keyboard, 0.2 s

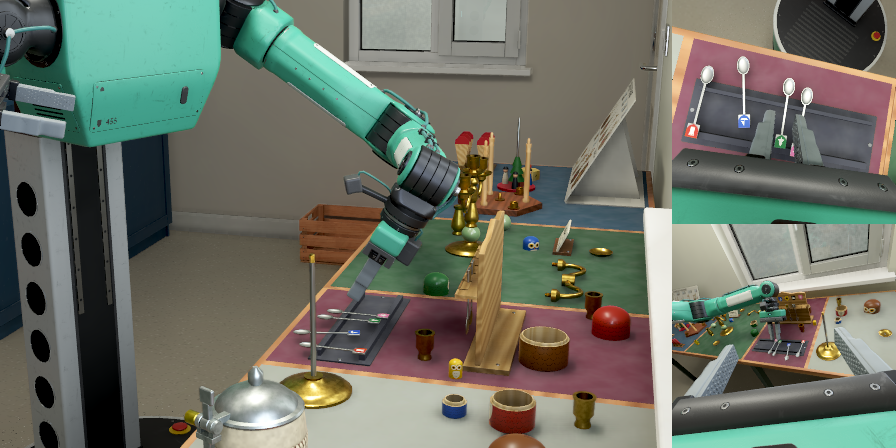R -352 202 1239, 96 23 17, 14 12 -98, 110. L 32 500 1413, -48 87 11, 23 1 97, 21. Camera 566, 0 27 96, 100 1 0

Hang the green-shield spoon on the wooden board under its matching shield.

L> a4 f5 w2 i1 j4
